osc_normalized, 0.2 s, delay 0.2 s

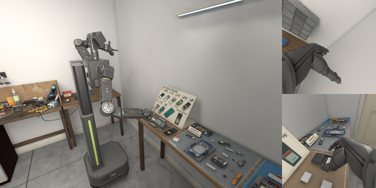R 391 -566 829, 74 1 -67, 2 -100 0, 33, tips 12 8 104, 13 71 105, 6 37 62, -9 34 55, -19 34 49. L 419 444 1372, 96 17 -22, 23 -92 31, 81, tips 13 10 103, 18 -89 104, 3 -90 105, -11 -90 102, -24 -88 86. Base. Camera -243 -1222 1439, 49 80 -35, 84 -53 -3

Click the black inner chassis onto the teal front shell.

[-0.001, -0.001, -0.004, 0.000, 0.005, 0.004, 0.16, 0.000, 0.000, 0.000, 0.000, 0.000, 0.000, 0.000, 0.000, 0.000, 0.000, 0.000, 0.000, 0.000, 0.000, 0.000, 0.000, 0.000, 0.000, 0.000, 0.000, 0.000, -1.00, 0.000, 0.000, 0.000, 0.000, 0.000, 0.000, 0.000, 0.000, 0.000, 0.000, 0.000, 0.000, 0.000, 0.000, 0.000, 0.000, 0.000, 0.000]
